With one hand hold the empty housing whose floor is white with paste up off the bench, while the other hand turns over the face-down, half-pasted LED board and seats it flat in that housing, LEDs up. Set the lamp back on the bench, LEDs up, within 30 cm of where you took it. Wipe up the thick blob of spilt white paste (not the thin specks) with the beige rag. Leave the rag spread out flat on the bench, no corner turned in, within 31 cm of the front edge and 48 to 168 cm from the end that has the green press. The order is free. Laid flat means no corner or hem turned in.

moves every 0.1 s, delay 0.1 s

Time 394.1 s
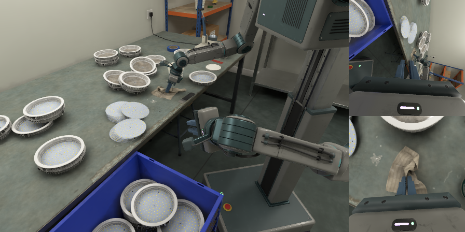C536 R486660532463593502507500600004e593593550 L511603378461551577480414547013e618602339

R501493514501509502500
R502491520501513503500
R502490524502517504500
R502492526502519506500
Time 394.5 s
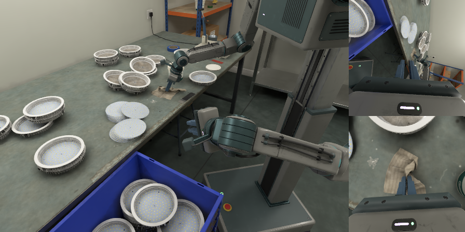C536 R486659535462592506515500599003e594592552 L511603378461551577480414547013e618602339

R501496528503521507500
R501499528503522508500
R501502528504523508500
R501503526504521508500
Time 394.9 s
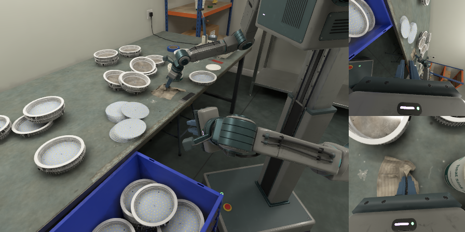C536 R486658544458589517536499593003e595589555 L511603378461551577480414547013e618602339

R501505521503518507500
R502507516503513505500
R501507511502509503500
R501505507502505502500
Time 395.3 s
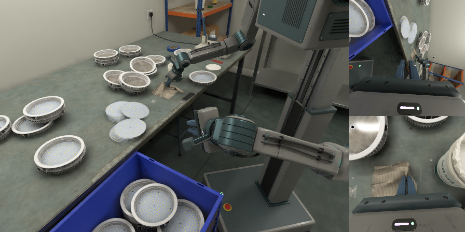C536 R486659551456585529555500583003e596590554 L511603378461551577480414547013e618602339

R501503504
hold
hold
hold
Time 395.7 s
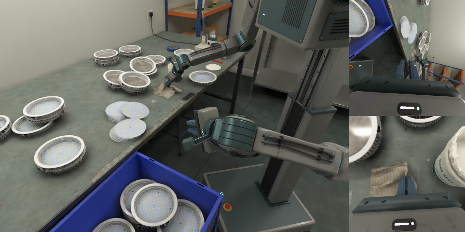C536 R486661553456584532559500581003e596591552 L511603378461551577480414547013e618602339

hold
R500499500500500500516
hold
hold
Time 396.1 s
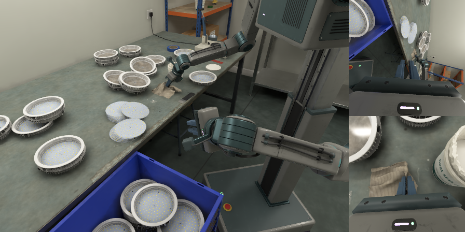C536 R486661553456584532559500581003e596591552 L511603378461551577480414547013e618602339

hold
hold
hold
hold
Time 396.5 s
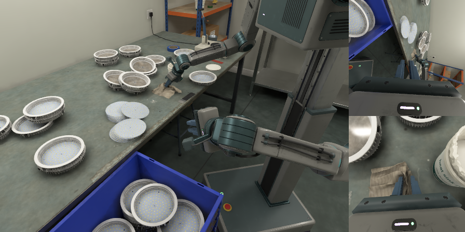C536 R486661553456584532559500581019e596591552 L511603378461551577480414547013e618602339

hold
hold
hold
hold
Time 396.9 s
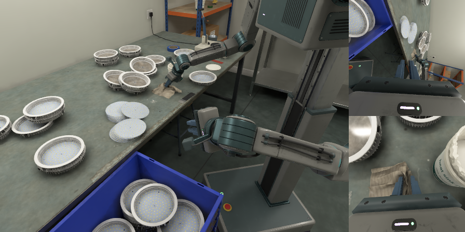C536 R486661553456584532559500581019e596591552 L511603378461551577480414547013e618602339

hold
R501497499
R501495499
R502490498500500501500
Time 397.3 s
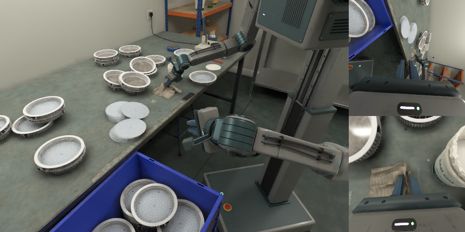C536 R486661553456584532559500581019e596591552 L511603378461551577480414547013e618602339

R503485495
R506479490501500502500
R511477482502500502500
R516476473502499503500
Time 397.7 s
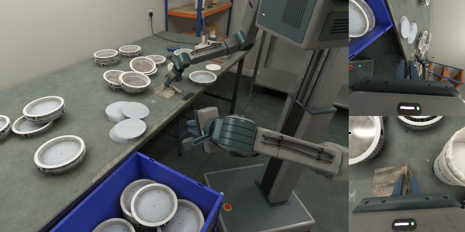C536 R486658552455584532559500581019e597590554 L511603378461551577480414547013e618602339

R522478464502499503500
R526479457503499504500
R528480453503499504500
R529480452503499504500
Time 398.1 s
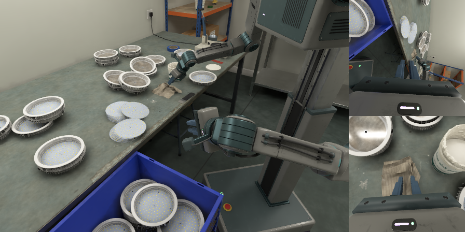C536 R492651542452581534558500582019e604592550 L511603378461551577480414547013e618602339

R528481454503499504500
R525483458502499504500
R520486467502499503500
R514490477
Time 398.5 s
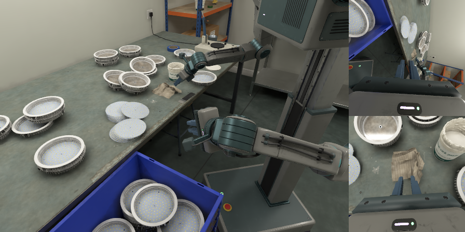C536 R501645527448578535557500582019e616597536 L511603377461551577480414547013e618602339

R508494488
hold
R502499499
hold
